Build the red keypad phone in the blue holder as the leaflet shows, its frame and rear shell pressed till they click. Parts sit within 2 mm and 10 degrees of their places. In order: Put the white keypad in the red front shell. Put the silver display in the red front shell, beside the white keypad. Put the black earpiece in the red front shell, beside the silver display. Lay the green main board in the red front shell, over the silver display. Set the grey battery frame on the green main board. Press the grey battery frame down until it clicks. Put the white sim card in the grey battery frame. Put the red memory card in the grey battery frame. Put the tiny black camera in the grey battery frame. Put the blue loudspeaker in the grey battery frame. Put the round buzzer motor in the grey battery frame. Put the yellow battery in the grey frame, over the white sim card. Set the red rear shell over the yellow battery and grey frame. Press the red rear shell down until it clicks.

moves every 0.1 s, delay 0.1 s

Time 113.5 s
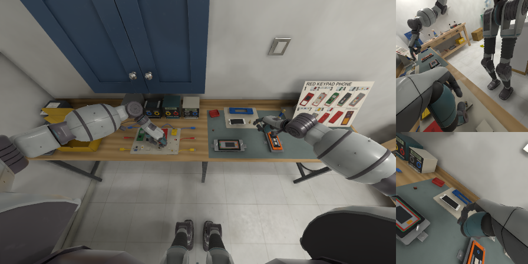C556 R596665358500600500485500599000t544596617i540636649m507550580e659592235 L438679345496599487405500530005t524460633i527424635m509446593e353587282 E502556

hold
L500505498500502500500
L499509497500503500500
L499514495500504500500
L499515496
L500513497500502500500
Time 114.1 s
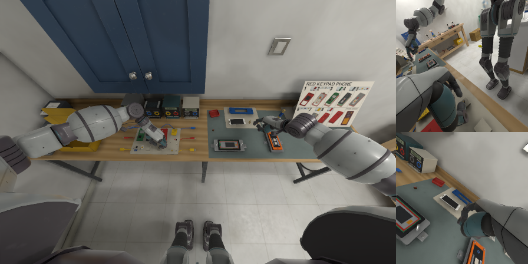C556 R596665358500600500485500599000t544596617i540636649m507550580e659592235 L437682344495599487406500533005t524460633i527424635m509446593e353589282 E502556

L500509499
hold
L500502500
hold
Lt500496500i500503500
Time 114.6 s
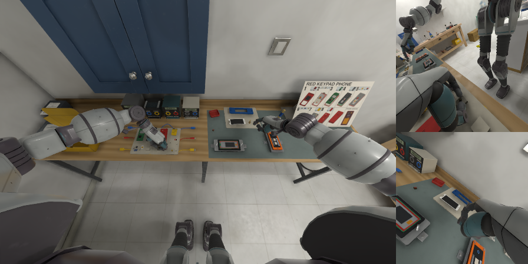C556 R596665358500600500485500599000t544596617i540636649m507550580e659592235 L437686343495599487406500535005t524460633i527424635m509446593e355590282 E502556

Lt500494500i500505500
hold
Lt500497500i501505500
Lt500500499i500501499m500500499
Lm500500497
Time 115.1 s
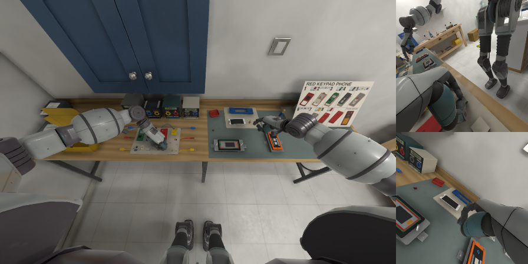C556 R596665358500600500485500599000t544596617i540636649m507550580e659592235 L437686343495599487406500535000t524457634i527427636m509446593e355590282 E502556

hold
Lt500498499i500502499m500500497
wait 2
L500492500m500500499
L502483500e495490501
L511474501501499500500
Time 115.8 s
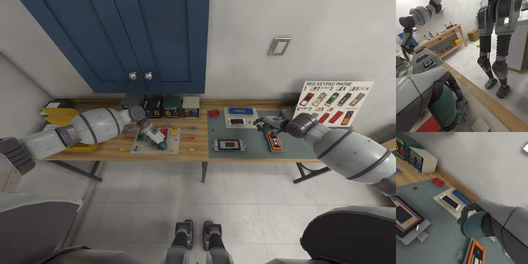C556 R596665358500600500485500599000t544596617i540636649m507550580e659592235 L437685343495599487406500535000t524457633i527427635m509445588e354590282 E502556

L524471501500497500500
L540476502500491500500
L552483503499485500500
L558489502499477500500e509506508
L558489503500472500500e507504506
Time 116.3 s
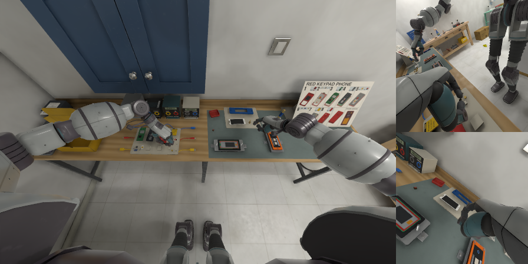C556 R596665358500600500485500599000t544596617i540636649m507550580e659592235 L452673344496599486403499524000t524457633i527427635m509445588e355588285 E502556

L558489502501469500500e506505505
L558490501501468499500e509509506
L555491501501472499500
L551490502501477499500
L543492502501484499500
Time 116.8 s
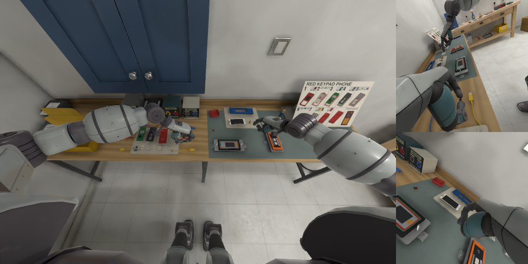C556 R596665358500600500485500599000t544596617i540636649m507550580e659592235 L481668345503599486404499474000t524457633i527427635m509445588e360592289 E502556

L535495502501490499500
L525496502
L516498500
L508499500
hold
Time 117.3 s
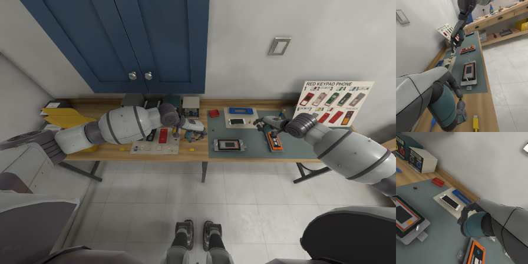C556 R596665358500600500485500599000t544596617i540636649m507550580e659592235 L497665346505599487409500459000t524457633i527427635m509445588e368598294 E502556

hold
L500500500500499500500
hold
hold
hold
hold
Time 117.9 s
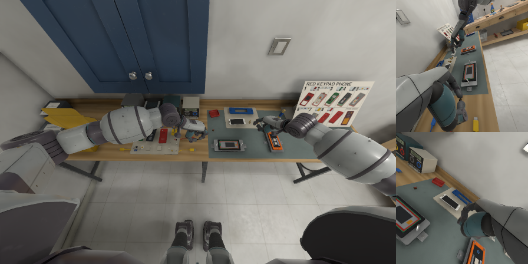C556 R596665358500600500485500599000t544596617i540636649m507550580e659592235 L498665346506599488409500458000t524457633i527427635m509445588e369598294 E502556

B501498499
B501495499
L500500500 B502492498
B503490497
B504488496
B504486495
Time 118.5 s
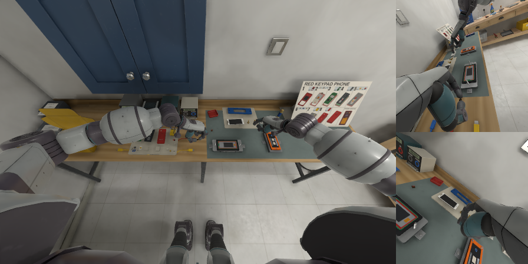C556 R597665358500600500485500599000t544596617i540636649m507550580e659592235 L498665346506599488409500458000t524457633i527427635m509445588e369598294 E502556

B505483495
B506481494
B506478494
B507476493
B507474492
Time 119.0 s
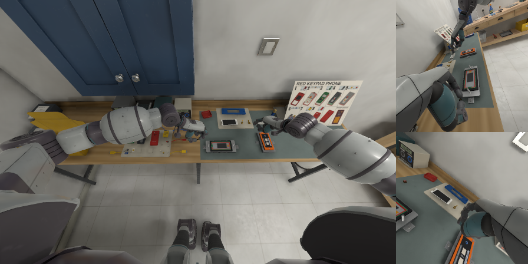C556 R597665358500600500485500599000t544596617i540636649m507550580e659592235 L498665346506599488409500458000t524457633i527427635m509445588e369598294 E502556

B508472491
B508470491
B509468491
B510467490
B510465489
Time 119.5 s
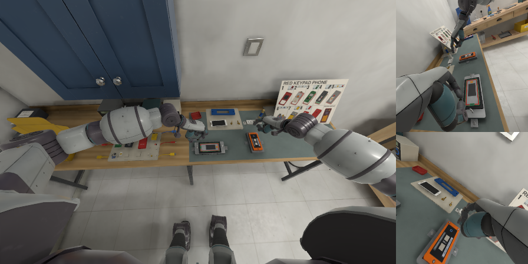C556 R597665358500600500485500599000t544596617i540636649m507550580e659592235 L498665346506599488409500458000t524457633i527427635m509445588e369598294 E502556

B510464489
B511462488
B511461488
B511460488
B512459488
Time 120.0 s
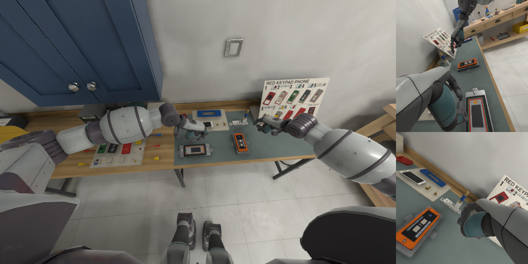C556 R597665358500600500485500599000t544596617i540636649m507550580e659592235 L498665346506599488409500458000t524457633i527427635m509445588e369598294 E502556

B512458487
B512457487
B512457487
B512457487
B512457486
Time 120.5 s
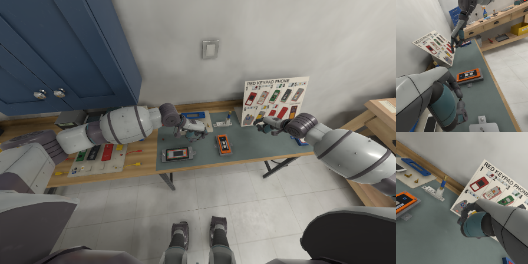C556 R596665358500600500485500599000t544596617i540636649m507550580e659592235 L498665346506599487409500458000t524457633i527427635m509445588e369598294 E502556

B512457487
B513456487
B513457487
B512457487
B512458487
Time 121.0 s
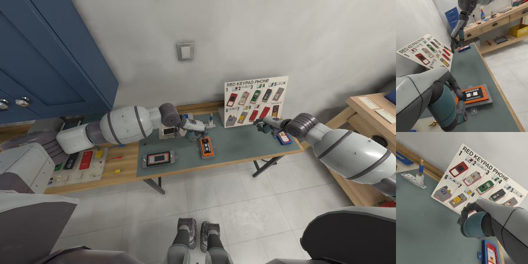C556 R596665358500600500485500599000t544596617i540636649m507550580e659592235 L498665346506599488409500458000t524457633i527427635m509445588e369598294 E502556

B512458487
B511459487
B511460488
B511462489
B511463489
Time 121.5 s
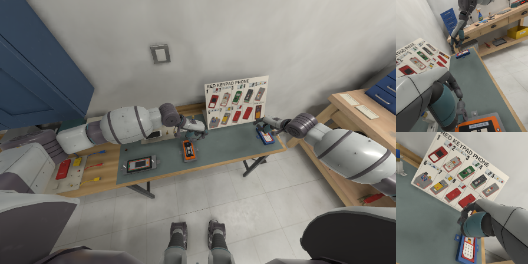C556 R596665358500600500485500599000t544596617i540636649m507550580e659592235 L498665346506599487409500458000t524457633i527427635m509445588e369598294 E502556

B510464489
B510465489
B509467490
B509469490
B508471491
